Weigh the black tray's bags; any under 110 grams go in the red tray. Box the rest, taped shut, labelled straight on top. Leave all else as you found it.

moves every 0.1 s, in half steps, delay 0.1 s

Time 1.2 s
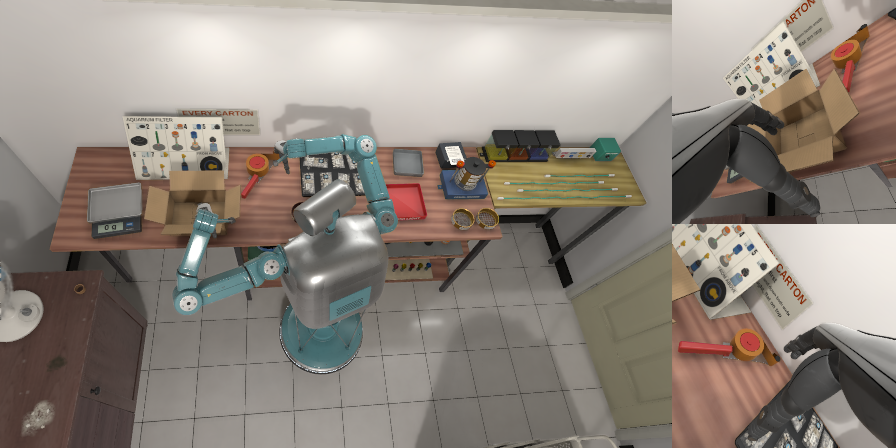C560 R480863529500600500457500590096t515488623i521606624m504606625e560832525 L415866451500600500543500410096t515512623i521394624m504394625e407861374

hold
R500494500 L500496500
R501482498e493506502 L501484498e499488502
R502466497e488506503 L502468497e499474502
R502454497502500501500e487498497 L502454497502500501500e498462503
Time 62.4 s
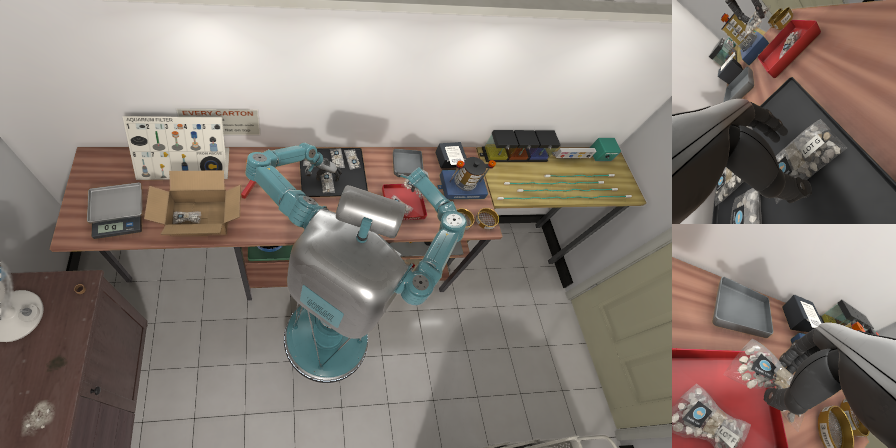C560 R633900530500600500560500580025t515524624i521563625m504565625e643837443 L532922550500600500401500488069t515495624i521411625m504411625e457847507

L501528498
L500526500
L500516500
L500506500500498500500
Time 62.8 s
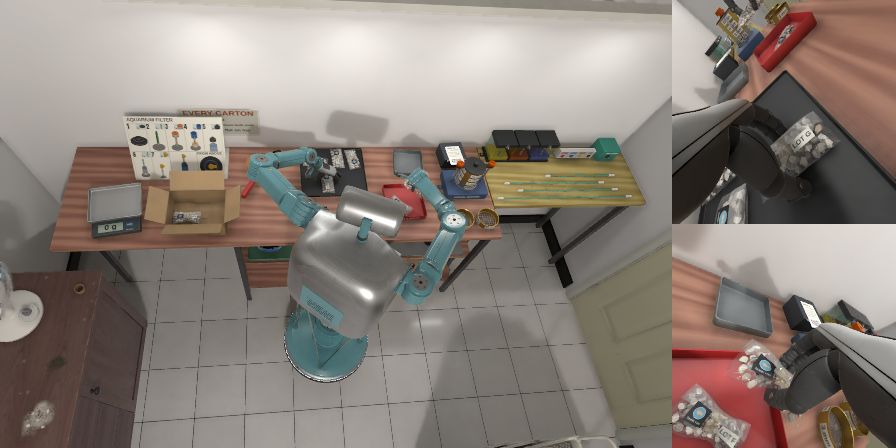C560 R633900530500600500560500580025t515524624i521563625m504565625e643837443 L532928550500600500401500488069t515495624i521411625m504411625e459850507

L498504499m500500501
Lt501495501i500504501m500503501
Lt501489500i500510500m500509500
Lt500487500i500513500m500512500
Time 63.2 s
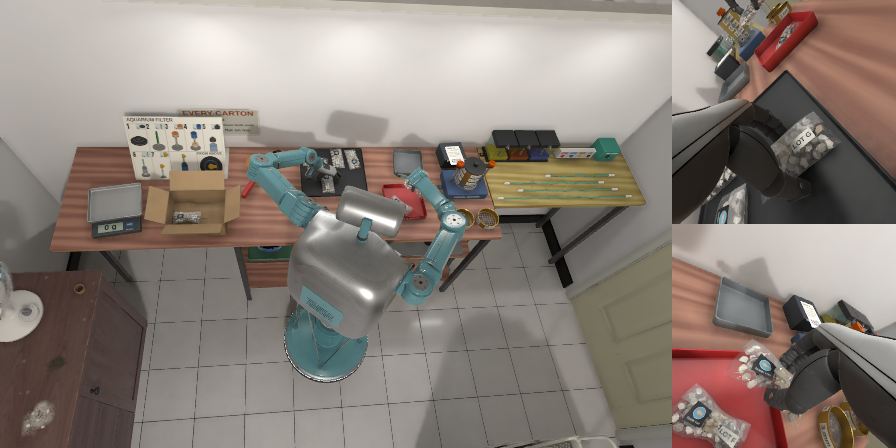C560 R633900530500600500560500580025t515524624i521563625m504565625e643837443 L532928550501600500401501488067t515494624i521413625m504412625e459850507

Li500511500m500512500
Lt500489500i500512500m500512500
Lt500490500i500512500m500512500
Lt500490500i500513500m500512500
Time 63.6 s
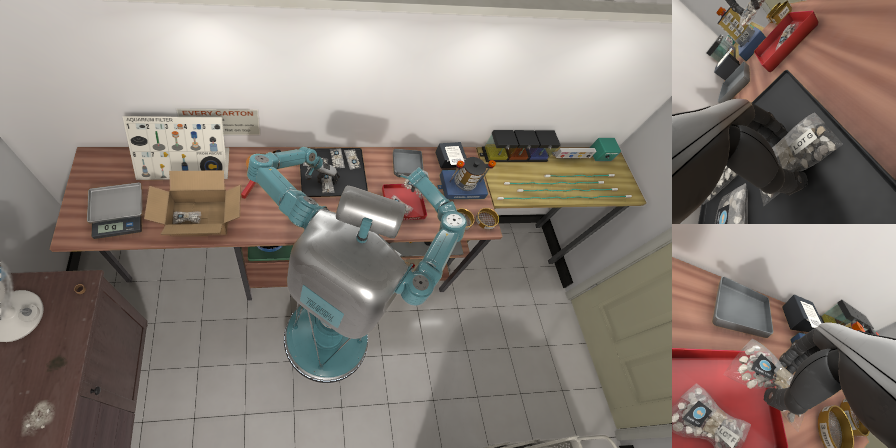C560 R633900530500600500560500580025t515524624i521563625m504565625e643837443 L532928550500600500401500487046t515485624i521423626m504424625e459850507

Lt500501500i500513500m500512500
Lt501498499i500503499m500501499
Lt501491499i500506498m500502499
Lt501488499i500505498m500501499
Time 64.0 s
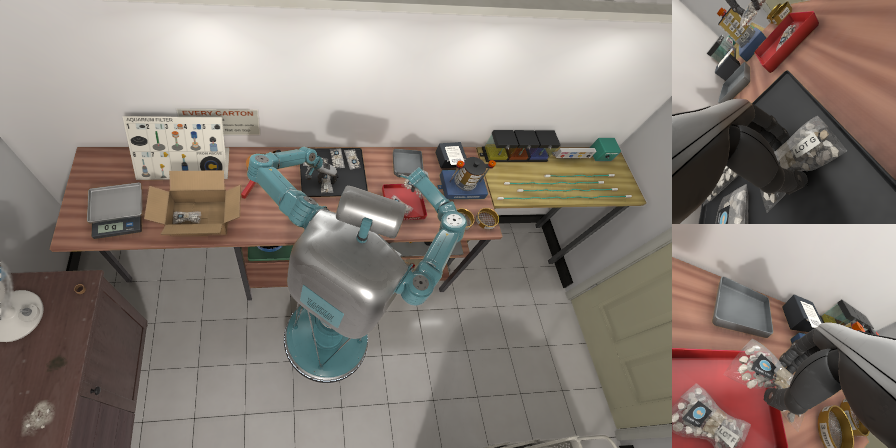C560 R633900530500600500560500580025t515524624i521563625m504565625e643837443 L532928550501600500401501487036t515485624i521433626m504434625e459850507

hold
hold
hold
R499486502 L500488500t500492499m500502500e496488499
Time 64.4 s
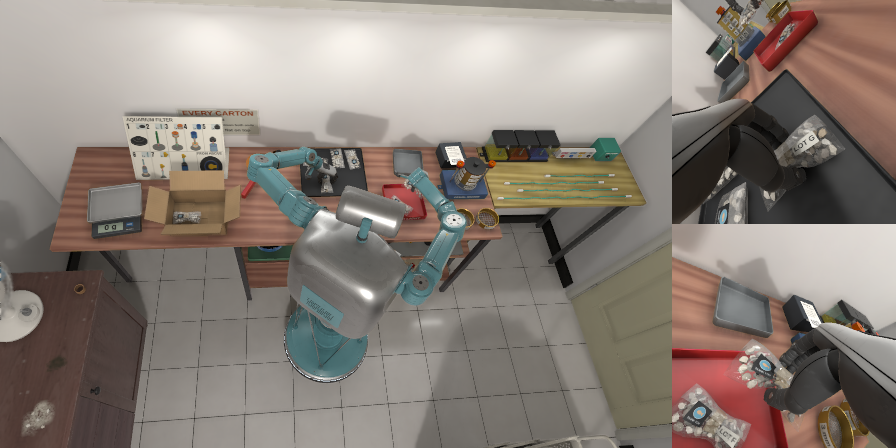C560 R633900530500600500560500580025t515524624i521563625m504565625e643837443 L532928550500600500401500487030t515480625i521436625m504435625e459850507

R499470502 L501468498i500503500e493478499
R497450500 L504446498501498498500t500493499m500503500
R497436498 L509436492500492500500t500493499i500505499m500503499
R496430499 L520428488500482500500m500504499
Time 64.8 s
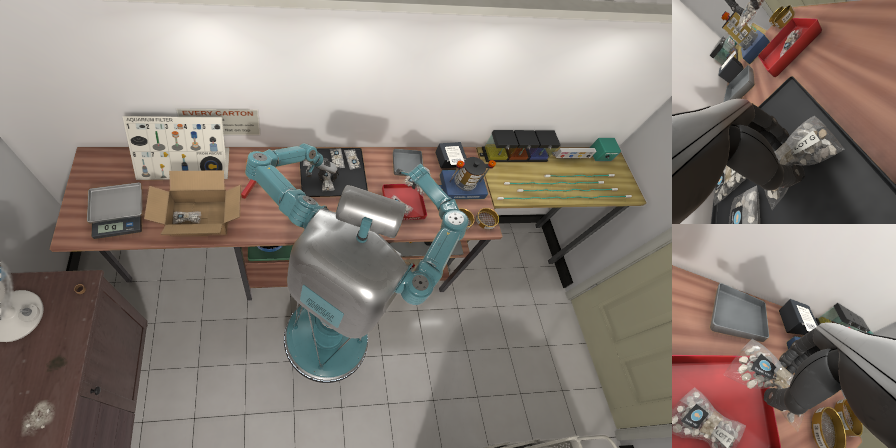C560 R633894531500600500560500580025t515524624i521563625m504565625e644834442 L532922549500600500401500487026t515477624i521436625m504435625e457846507

R494434501e498460499 L531424483500472500500t500493499
R497448500 L534424479500466500500i500504499
R497464500 L536426477500464500500
R500482500 L536426477498464499500i499505499m500503499
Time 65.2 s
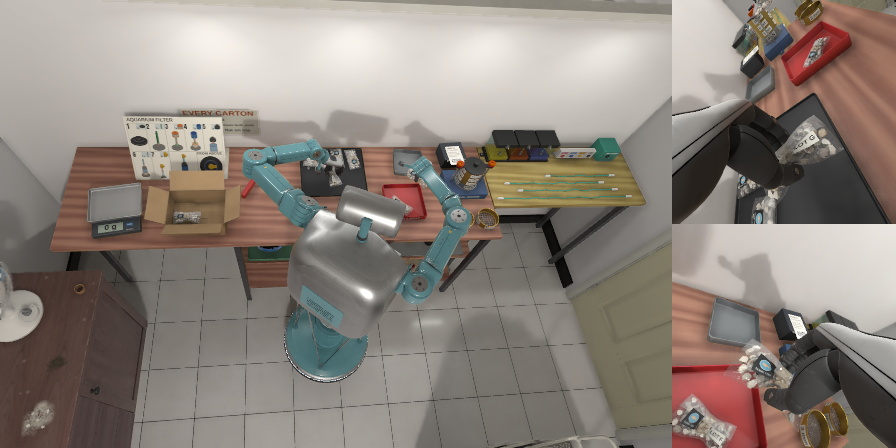C560 R632880531500600500560500580025t515524624i521563625m504565625e644826442 L538904545499600500406500466023t515476624i521438625m504437625e454841505

L537426478498464499500t500493499
L537426478498464499500
L537426475500466500500
L536426477500466500500i500505499m500503500
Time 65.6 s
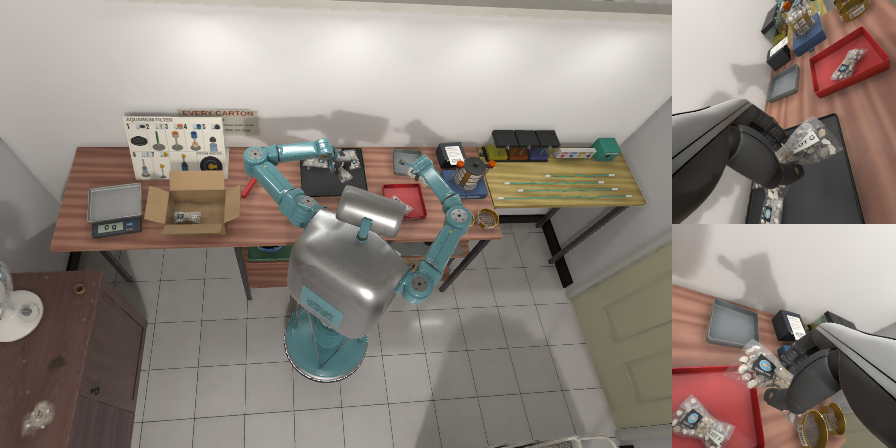C560 R632879531500600500560500580025t515524624i521563625m504565625e644825442 L546889541500600500418500443022t515475624i521438625m504438625e455839507

L534430479500468500500t500493499
L528444484498474499500
L520462488498482499500t500492499i500505499m500504499
L511480493500490500500
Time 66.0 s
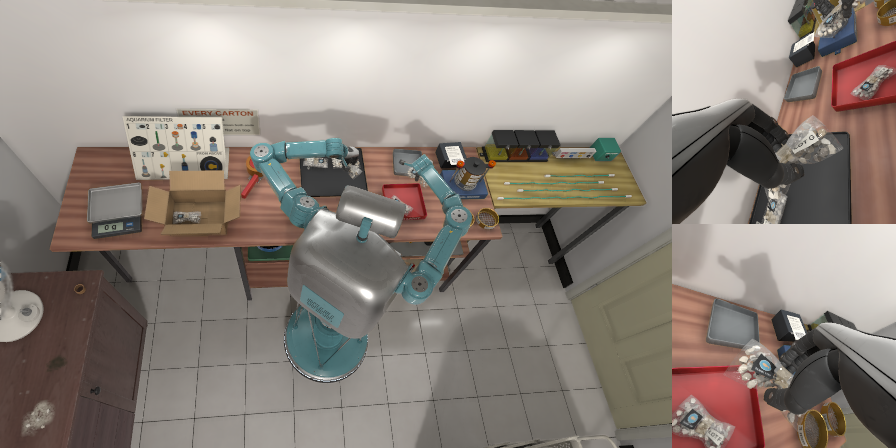C560 R632879531500600500560500580025t515524624i521563625m504565625e644825442 L553876537500600500431500427021t515475625i521439625m504438626e463839512

L502494497i500506499
Lt500491498m500504499
Li500506498
Li500506498
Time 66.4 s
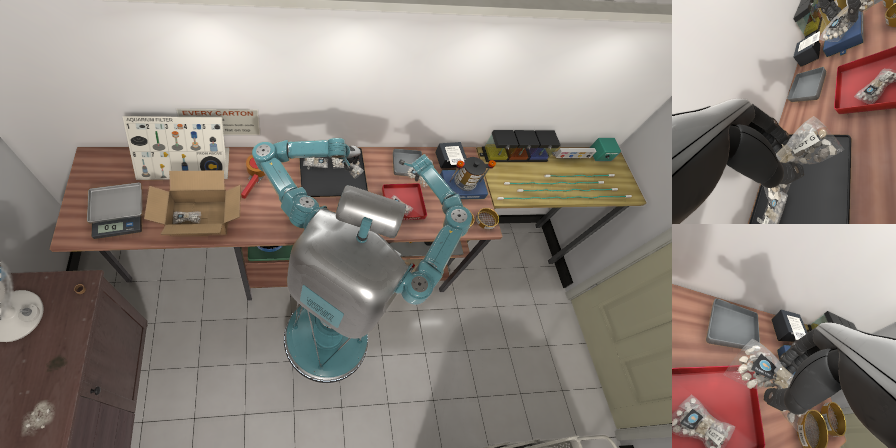C560 R632879531500600500560500580025t515524624i521563625m504565625e644825442 L553874536500600500433500425020t515474625i521440626m504440626e465839514

Li500506498
hold
B500501501
B497505508
B493513522
